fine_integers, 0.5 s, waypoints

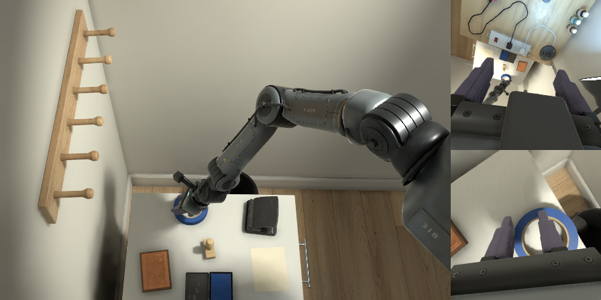R 277 -636 65, 27 -44 -86, -85 -53 0, 38. L 570 -5 765, 4 -10 -99, 91 -40 8, 94. Base. Camera 649 -47 1562, -35 -38 -86, -79 61 6
27725,-63554,6487,24469,-13643,6794,3755,56992,-464,76525,25418,16536,-371,9400,0,0,0

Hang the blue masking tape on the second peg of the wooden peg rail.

22875,-63447,5363,23592,-14756,6543,3755,56987,-459,76528,25417,16538,-370,9400,-10,7,-4
